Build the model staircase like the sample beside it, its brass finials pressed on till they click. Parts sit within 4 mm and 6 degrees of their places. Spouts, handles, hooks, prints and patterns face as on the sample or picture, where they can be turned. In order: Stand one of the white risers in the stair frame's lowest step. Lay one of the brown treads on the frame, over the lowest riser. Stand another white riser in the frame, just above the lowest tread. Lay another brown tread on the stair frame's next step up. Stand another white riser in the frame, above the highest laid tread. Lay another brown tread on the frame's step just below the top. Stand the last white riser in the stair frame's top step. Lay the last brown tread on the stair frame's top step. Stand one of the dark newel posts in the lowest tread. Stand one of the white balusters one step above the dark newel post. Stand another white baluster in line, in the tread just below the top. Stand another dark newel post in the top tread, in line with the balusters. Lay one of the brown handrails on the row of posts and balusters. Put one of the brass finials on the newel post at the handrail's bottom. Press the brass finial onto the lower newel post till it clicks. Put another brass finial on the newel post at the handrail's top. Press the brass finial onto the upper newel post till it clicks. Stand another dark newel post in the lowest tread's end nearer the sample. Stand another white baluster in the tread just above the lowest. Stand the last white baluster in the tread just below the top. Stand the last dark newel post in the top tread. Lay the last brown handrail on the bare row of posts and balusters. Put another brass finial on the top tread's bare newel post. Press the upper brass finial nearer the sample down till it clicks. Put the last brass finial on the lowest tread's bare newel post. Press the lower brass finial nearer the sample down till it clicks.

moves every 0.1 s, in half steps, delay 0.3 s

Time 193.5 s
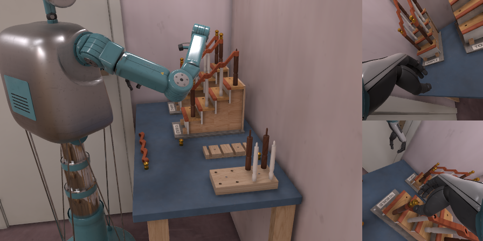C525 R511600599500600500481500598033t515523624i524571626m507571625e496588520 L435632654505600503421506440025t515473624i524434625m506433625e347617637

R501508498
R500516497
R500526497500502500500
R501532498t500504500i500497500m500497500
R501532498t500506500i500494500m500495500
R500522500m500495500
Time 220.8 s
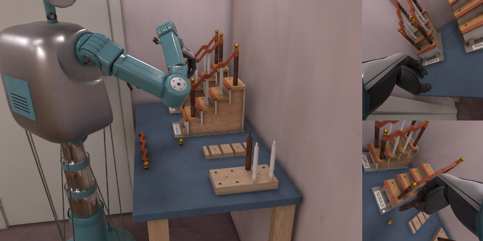C525 R502596585494600500581505559014t516531624i524560625m506560625e494589509 L435632654505600503421506440025t515473624i524434625m506433625e347617637

R529502607502496494500e498490588
R537520604502500494500e490502576
R536544587501502496500
R530564563
R521572537501502498500
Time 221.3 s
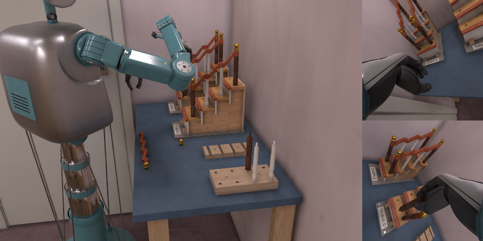C525 R502594612498600500574502567014t515531624i524560625m506560625e499581532 L435632654505600503421506440025t515473624i524434625m506433625e347617637

R511568518
R505550507t499512497i499495498m501494498
R503532503t498509497m501495498
hold
R501504498501500498500i499496499
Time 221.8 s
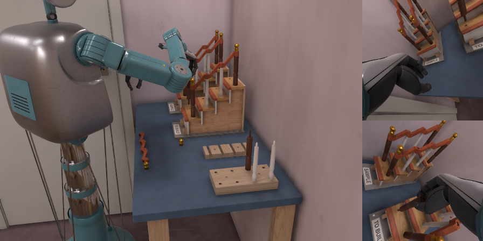C525 R508609624499600499575501566014t515531624i524560625m506560625e495586540 L435632654505600503421506440025t515473624i524434625m506433625e347617637

Rt500510498
R500500500
hold
hold
hold
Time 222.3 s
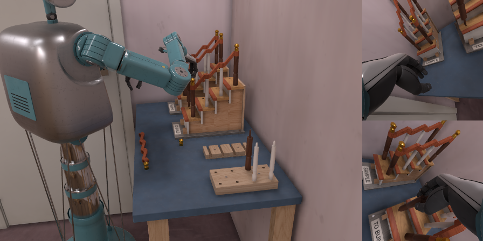C525 R508612624500600500575500566015t514530624i524559625m507561625e494588539 L435632654505600503421506440025t515473624i524434625m506433625e347617637

R504502498t501510497
R507504498
R507510498
R503512500
R500514500
R498512499
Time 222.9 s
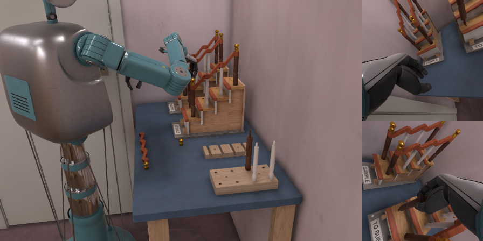C525 R509613624500600500575500566015t514531624i524560625m507561625e494588538 L435632654505600503421506440025t515473624i524434625m506433625e347617637

hold
hold
hold
R496508502500500497500t502515496i499494498m499492497
R492514503498500496500t502516495i499493497m499491496
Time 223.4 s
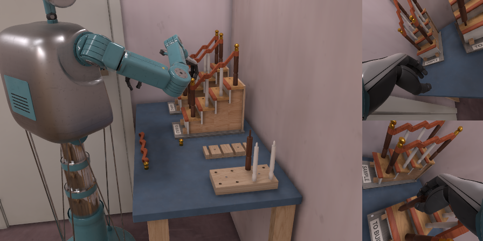C525 R509615624500600500575500566015t514531624i524560625m507561625e494589538 L435632654505600503421506440025t515473624i524434625m506433625e347617637

R492522503498500496500t503519494i499492497m499490496
R496526502t502521493i498491497m499489495
R497530500498500499500t502523492i498490497m499488495
R498530499497500500500
R498526499i498489496
R498522499
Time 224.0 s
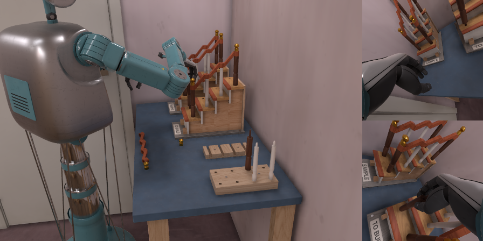C525 R508618624503600500575498566014t516531624i524559625m506560625e493591538 L435632654505600503421506440025t515473624i524434625m506433625e347617637

R500516497
R500516497
R500516500496500502500
hold
R498516499
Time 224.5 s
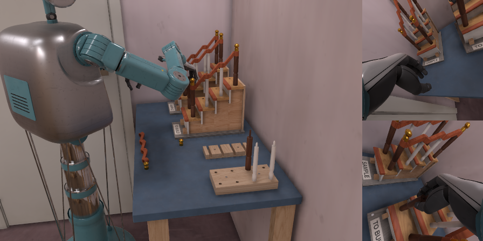C525 R508622624503600499575498566013t516532624i524559625m505560625e492592537 L435632654505600503421506440025t515473624i524434625m506433625e347617637

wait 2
R500508500500500500500t501517494i499492497m500492496
R500502500t500506498i500497499m500497499
R500502500501500498500t500499500i500501500m500501500
Rt500499500m500501500
Rt500499500i499502500m500502500
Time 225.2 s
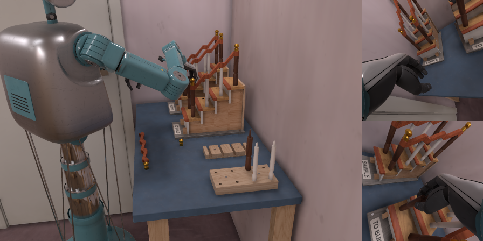C525 R508622624503600498575499566013t516532624i524559625m505560625e492592538 L435632654505600503421506440025t515473624i524434625m506433625e347617637

R500500500i499500500m500500499
R500492500t500497500i500503500m500503500
R500480500t500492500i500509500m500509500
R500460500m501509500
R500442500t500499500i500503500m501502500e512472510
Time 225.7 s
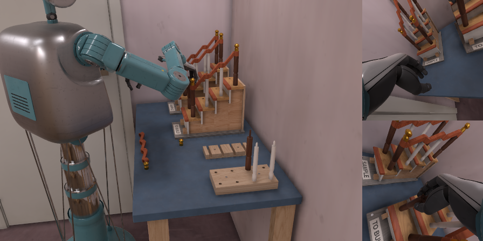C525 R508622624504600499575498566018t515529624i523562625m505562625e492592537 L435632654505600503421506440025t515473624i524434625m506433625e347617637

R504422495t500503500i500498500
R509408487500502500500
R518404470
R529410451
R542430430501502498500
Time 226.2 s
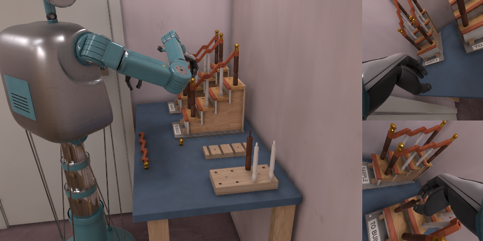C525 R508607624504600499575497566028t515525624i523567625m506568625e495587539 L435632654505600503421506440025t515473624i524434625m506433625e347617637

R552452415500506497500
R557478406500514497500
R558496405501524498500
R558510405501536498500e502486415
R558516405501544498500
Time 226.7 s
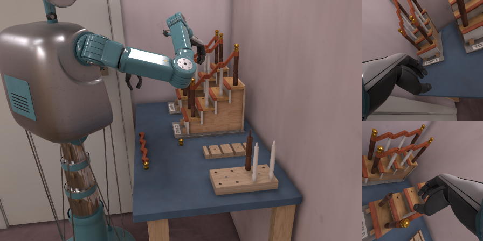C525 R518589607506600500577496563026t515526624i523566625m506567625e500578530 L435632654505600503421506440025t515473624i524434625m506433625e347617637

R558522405501550498500
R560526406503552500500
R561530408503552500500
R563532409503552500500
R563532412503552500500
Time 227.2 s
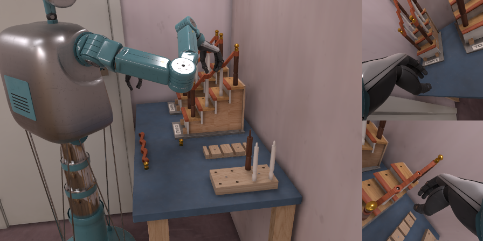C525 R534592582506600499595494531026t515526624i523566625m506567625e500575509 L435632654505600503421506440025t515473624i524434625m506433625e347617637

R563534412503550500500
R561538410502550501500
R559540411502550501500
R557540409503550503500
R553538405503550503500e494486482
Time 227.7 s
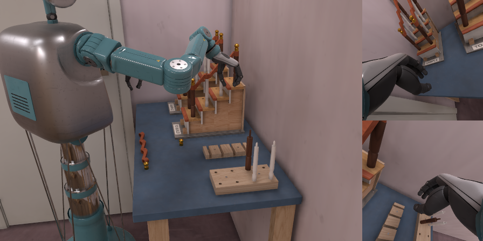C525 R550601558506600500599494484026t515526624i523566625m506567625e497571496 L435632654505600503421506440025t515473624i524434625m506433625e347617637

R548534401502548501500
R542530399500546503500
R538526398500542503500
R536524397500536503500
R536522394502524501500
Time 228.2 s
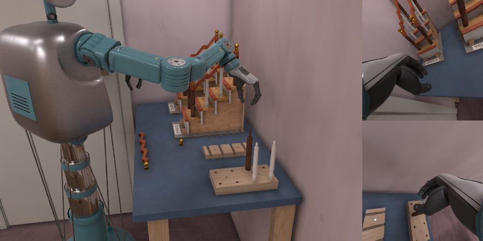C525 R564611532503600500582498442026t515526624i523566625m506567625e495568491 L435632654505600503421506440025t515473624i524434625m506433625e347617637

R535524395500514500500
R532528398
R529534406499500502500
R523540425
R516544448
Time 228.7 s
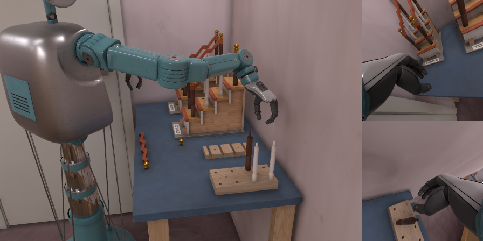C525 R574618505501600501565500424026t515526624i523566625m506567625e494564486 L435632654505600503421506440025t515473624i524434625m506433625e347617637

R508538475
R502526494
R500514500
R500504500
hold
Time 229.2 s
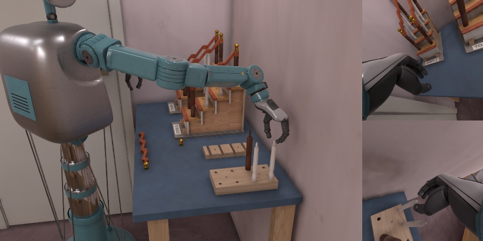C525 R578628490500600501566501424026t515526624i523566625m506567625e493565485 L435632654505600503421506440025t515473624i524434625m506433625e347617637

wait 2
R500506500
R502512501
R502520501498500499500
R502524501
R502530501
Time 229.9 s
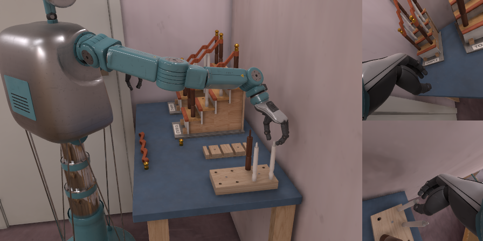C525 R578629490500600500566500424026t515526624i523566625m506567625e493566486 L435632654505600503421506440025t515473624i524434625m506433625e347617637

R500532500t500502500i500498500m500498500
R500526500t500504500i500496500m500496500
R500518500m500496500
Rt500504500i500496500m500496500
R500502500t500504500i500496500m500496500
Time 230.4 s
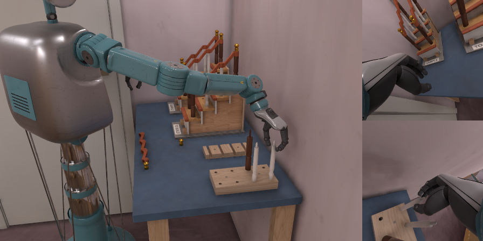C525 R579636490501600500566499424025t515527624i523566625m506567625e493571488 L435632654505600503421506440025t515473624i524434625m506433625e347617637

Ri500496500m500496500
Rt499504500i500496500m500495500
Rt499504500i500495500m500495500
Rt500502500m500495500
Rt500499500i500495500m500501500
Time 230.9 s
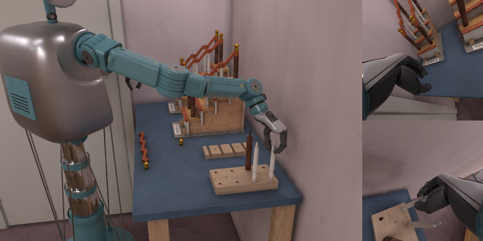C525 R579638490501600500566499425013t516533624i523560625m506560625e493573488 L435632654505600503421506440025t515473624i524434625m506433625e347617637

R500502500t500506498i500498499m500498498
Rt501513496i499497498m500495497
Rt501514496
R500498500i499496498
R500490500t501510497
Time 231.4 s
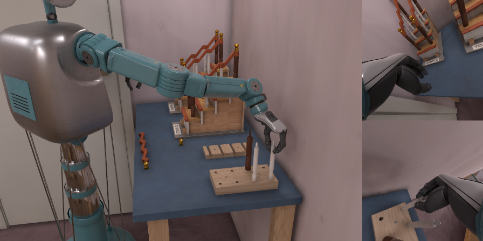C525 R579638490501600500566499424010t515532625i524555626m506558625e493573488 L435632654505600503421506440025t515473624i524434625m506433625e347617637

R500480500
R500462500
R499444502
R499430510
R500426524
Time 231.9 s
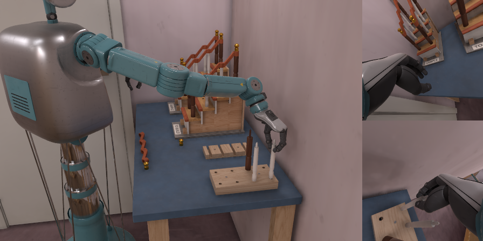C525 R579636490501600500566499425007t515535624i524557625m507558625e493571488 L435632654505600503421506440025t515473624i524434625m506433625e347617637

R500430552500496503500
R496436578499492502500
R493448597499486502500t501511497m499494498
R488456603497482503500t501512496i499494498m499493497
R484458605499478504500t502514495i498493498
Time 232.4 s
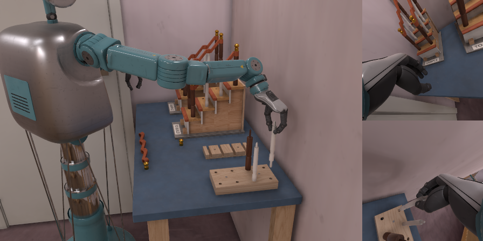C525 R578619496500600500566499425007t515535624i524557625m507558625e494565486 L435632654505600503421506440025t515473624i524434625m506433625e347617637

R481454602499476504500t501510497i499495499m500495498
R475448597499474504500
R470440593499474504500i499495498
R465436589499474504500
R462432584499472504500e514488539
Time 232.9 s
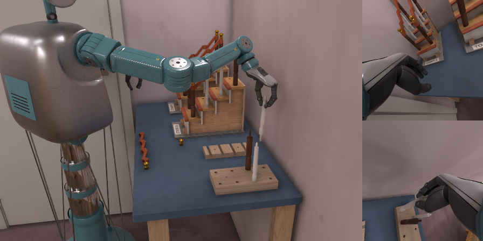C525 R575606522498600498578500437007t515536624i524557625m506557625e497570496 L435632654505600503421506440025t515473624i524434625m506433625e347617637

R459430578499472504500e513484537
R456428576499474504500
R454428574499474504500
R453428576502474504500e511464536
R452428574502474504500e510438522
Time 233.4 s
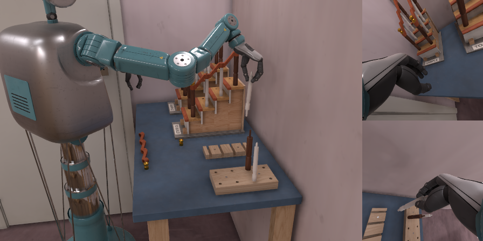C525 R565589545496600496591502459007t515535624i524557625m507557625e501568506 L435632654505600503421506440025t515473624i524434625m506433625e347617637

R451428572500474503500m499494497e507430519
R450432573503474503500t501512496i499494498m499493497e505434525
R449436577503474503500t501511496i499495498m499494497e502440534
R449442583504474501500e499448541 Le498498499
R448446587504474501500t501510497m500495498e497454553
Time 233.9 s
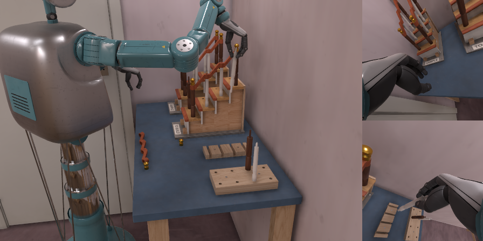C525 R553569565494600494598504482007t515535624i524557625m507557625e504557516 L435632654505600503421506440025t515473624i524434625m506433625e347617637

R450456592503474500500e492454552
R452464596504476498500e488450551
R455478598504480498500t501511497e486454554
R456492602504484498500t501510497e483466562
R461518601504488498500
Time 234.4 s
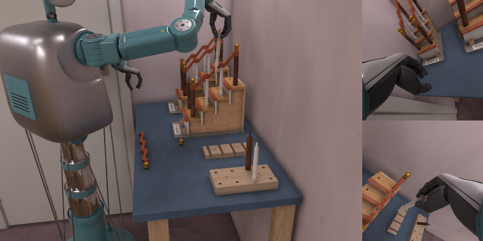C525 R539555588495600495600505506007t515535624i524556625m506557625e503542527 L435632654505600503421506440025t515473624i524434625m506433625e347616637

R467544593504494498500
R476570580504496498500
R482588564504498495500
R488602545
R491608532504500498500
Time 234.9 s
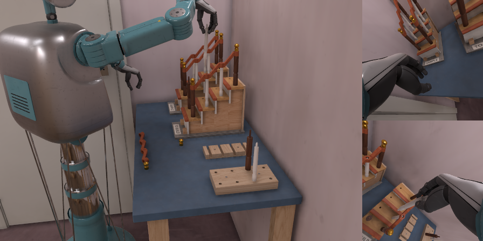C525 R528556614497600497598503519007t515535624i524556625m506557625e499537544 L435632654505600503421506440025t515473624i524434625m506433625e347617637

R493608520e506548500
R495604512501502498500e504542495
R498590506
R500572503
R500550500
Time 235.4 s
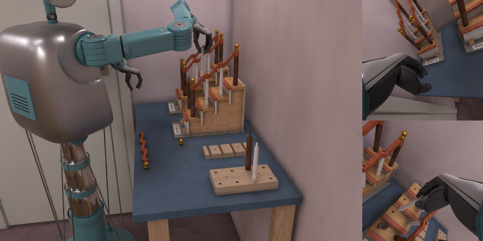C525 R525582626499600500598501519007t515535624i524556625m506557625e500549549 L435632654505600503421506440025t515473624i524434625m506433625e347617637

R500532500
R500514500
hold
hold
hold
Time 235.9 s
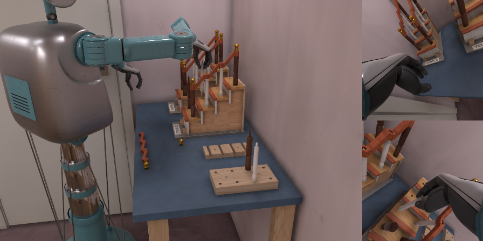C525 R525599626500600500598500519007t515535624i524556625m506557625e500557548 L435632654505600503421506440025t515473624i524434625m506433625e347617637

hold
R504502498
R510506495
R510512495
R507514498
R503514500
R500514500
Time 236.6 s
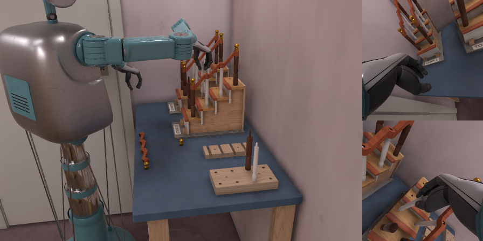C525 R525601626500600500598500519007t515535624i524556625m506557625e500558548 L435632654505600503421506440025t515473624i524434625m506433625e347617637

hold
hold
R500502500
hold
R499502502t501512496i498494498m500494497
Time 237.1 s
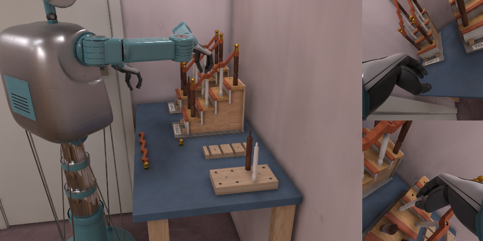C525 R526604626500600500598500519007t515535624i524556625m506557625e500559547 L435632654505600503421506440025t515473624i524434625m506433625e347617637

R496508502500500497500t501513496m500493497
R493512505497500495500i498493498
R493518505497498495500t501514495
R493522505498500496500m499493497
R496526502498500499500
R500526500497500500500t502516494i498492497m499492496
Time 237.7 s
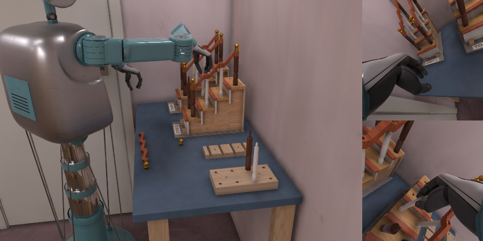C525 R525605626502600499598498519007t515535624i523556625m507557625e500560548 L435632654505600503421506440025t515473624i524434625m506433625e347617637

R501522498t502518493i498491496m499491495
R501518498499500502500t502519493i498490496m499490495
R500518497
Rm500491496
hold
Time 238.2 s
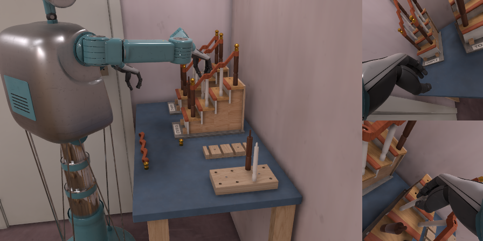C525 R525610627504600498598497519006t515536624i523556625m506557624e499562549 L435632654505600503421506440025t515473624i524434625m506433625e347617637

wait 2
R501508498t501510497i499495498m500495498
R502502501500500500500t499500500i500499500m500499500
R502502501t500499500i500501500m500501500
R500502500t500499500i500502500m500502500e501492498
Rt500499500i500503500m500503500
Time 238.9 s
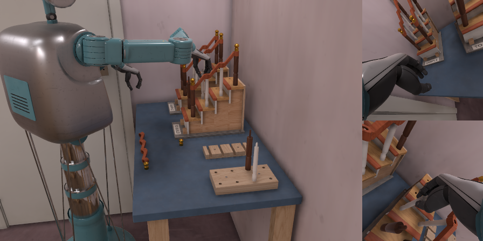C525 R525610626503600497598497519006t515536624i523556625m506557625e499562549 L435632654505600503421506440025t515473624i524434625m506433625e347617637

R500498500t500501500i500499500m500499500
R502490501t500495500i500506500m500505500
R502478501t500493500i500507500m500508500
R500460500i500508500m500509500
R498444496m501505500
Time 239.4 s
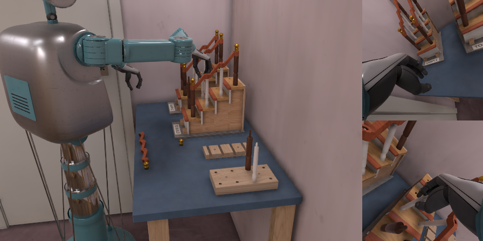C525 R525610626503600498598497519011t515533624i523559625m506559625e499561549 L435632654505600503421506440025t515473624i524434625m506433625e347617637

R500430482
R502424464
R502434436
R505448412498502499500
R506466395498506499500e516482408
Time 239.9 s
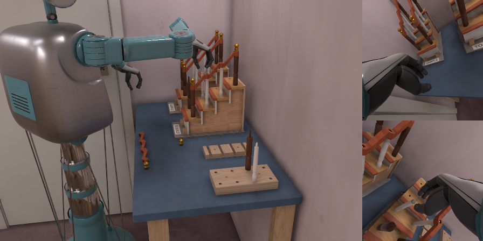C525 R525596624504600498598497519026t515527624i523567625m507567625e500557548 L435632654505600503421506440025t515473624i524434625m506433625e347617637

R508480390498510499500
R509494389498518499500
R513502387500524500500
R519508389500528500500
R525516392500532500500
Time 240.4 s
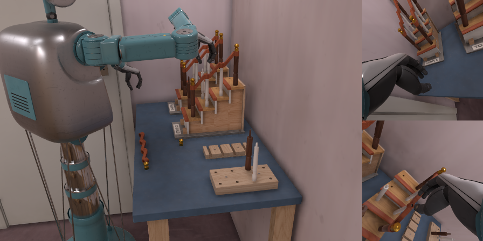C525 R526586599505600498599495514026t515527624i523567625m507567625e504552527 L435632654505600503421506440025t515473624i524434625m506433625e347616637

R535528398500532500500
R545536404500532500500
R550544408501532498500
R550546408501532498500
R548546407500532500500
